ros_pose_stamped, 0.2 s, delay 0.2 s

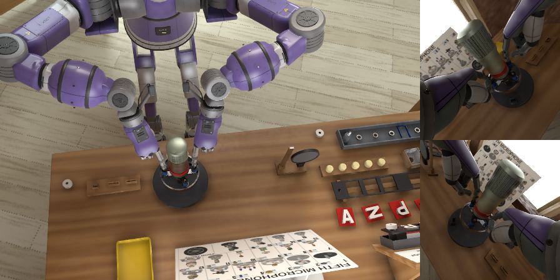R 483 -90 134, -9 -3 -100, 94 33 -9, 0, tips 33 78 95, 29 110 121, 5 40 64, -10 38 59. L 488 69 136, -9 4 -100, -93 35 10, 0, tips 33 -78 94, 29 -110 121, 5 -41 64, -10 -37 59. Base. Camera 988 -22 1147, -45 10 -89, 17 99 3
right_pose: {position: {x: 0.4827, y: -0.0897, z: 0.1338}, orientation: {x: -0.576, y: -0.816, z: 0.038, w: 0.028}}
right_gripper: {position: 0.0000}
right_thumb: {thumb_x: 0.0331, thumb_y: 0.0778, thumb_z: 0.0946}
right_index: {index_x: 0.0286, index_y: 0.1101, index_z: 0.1214}
right_middle: {middle_x: 0.0052, middle_y: 0.0405, middle_z: 0.0641}
right_ring: {ring_x: -0.0104, ring_y: 0.0377, ring_z: 0.0593}
left_pose: {position: {x: 0.4883, y: 0.0687, z: 0.1356}, orientation: {x: 0.568, y: -0.822, z: -0.042, w: 0.026}}
left_gripper: {position: 0.0000}
left_thumb: {thumb_x: 0.0329, thumb_y: -0.0780, thumb_z: 0.0945}
left_index: {index_x: 0.0290, index_y: -0.1099, index_z: 0.1212}
left_middle: {middle_x: 0.0050, middle_y: -0.0406, middle_z: 0.0639}
left_ring: {ring_x: -0.0096, ring_y: -0.0374, ring_z: 0.0592}
base: {forward: 0.0000, left: 0.0000, turn_left: 0.000}

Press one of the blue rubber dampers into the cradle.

right_pose: {position: {x: 0.4826, y: -0.0898, z: 0.1307}, orientation: {x: -0.575, y: -0.817, z: 0.042, w: 0.030}}
right_thumb: {thumb_x: 0.0332, thumb_y: 0.0778, thumb_z: 0.0948}
right_index: {index_x: 0.0287, index_y: 0.1099, index_z: 0.1214}
right_middle: {middle_x: 0.0052, middle_y: 0.0401, middle_z: 0.0641}
right_ring: {ring_x: -0.0104, ring_y: 0.0371, ring_z: 0.0600}
left_pose: {position: {x: 0.4883, y: 0.0688, z: 0.1337}, orientation: {x: 0.568, y: -0.822, z: -0.042, w: 0.026}}
left_thumb: {thumb_x: 0.0331, thumb_y: -0.0776, thumb_z: 0.0952}
left_index: {index_x: 0.0291, index_y: -0.1097, index_z: 0.1212}
left_middle: {middle_x: 0.0050, middle_y: -0.0406, middle_z: 0.0638}
left_ring: {ring_x: -0.0094, ring_y: -0.0375, ring_z: 0.0597}
base: {forward: 0.0003, left: 0.0000, turn_left: 0.000}
